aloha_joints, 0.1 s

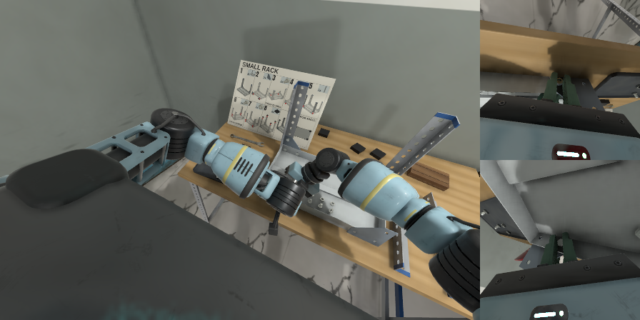R joints 84 7 -88 59 104 -64 -141, 494 67 25, -24 51 -83, -1 -85 -52, 12. L joints 90 20 -105 106 43 -85 93, 456 70 24, 44 13 -89, 2 99 16, 12. Torso joints 477. Base. Head 28 49. Camera 133 37 575, 58 31 -75, 47 -88 0
[1.572, 0.345, -1.829, 1.850, 0.747, -1.485, 1.616, 0.11, 1.472, 0.121, -1.540, 1.030, 1.823, -1.122, -2.461, 0.11, 0.477, 0.000, 0.000, 0.000, 0.494, 0.850]

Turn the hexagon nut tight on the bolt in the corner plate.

[1.593, 0.225, -1.883, 1.752, 0.796, -1.619, 1.583, 0.00, 1.469, 0.119, -1.540, 1.025, 1.825, -1.122, -2.464, 0.00, 0.478, 0.000, 0.000, 0.000, 0.493, 0.850]
